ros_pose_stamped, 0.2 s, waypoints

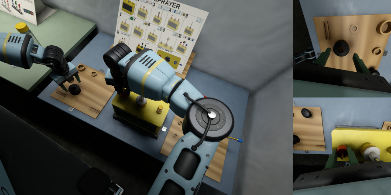R 473 14 202, 0 0 -100, 33 -94 0, 31. L 428 324 65, -1 0 -100, 98 -19 -1, 71. Base. Camera 222 -203 769, 43 19 -88, 49 -87 6
right_pose: {position: {x: 0.4725, y: 0.0144, z: 0.2021}, orientation: {x: 0.986, y: 0.166, z: -0.002, w: 0.001}}
right_gripper: {position: 0.0310}
left_pose: {position: {x: 0.4280, y: 0.3242, z: 0.0645}, orientation: {x: -0.772, y: -0.636, z: 0.003, w: 0.001}}
left_gripper: {position: 0.0707}
base: {forward: 0.0000, left: 0.0000, turn_left: 0.000}

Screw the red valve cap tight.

right_pose: {position: {x: 0.4727, y: 0.0147, z: 0.2026}, orientation: {x: 0.997, y: -0.071, z: -0.002, w: 0.001}}
right_gripper: {position: 0.0000}
left_pose: {position: {x: 0.4281, y: 0.3242, z: 0.0651}, orientation: {x: -0.772, y: -0.636, z: 0.003, w: 0.000}}
base: {forward: 0.0004, left: -0.0006, turn_left: 0.000}
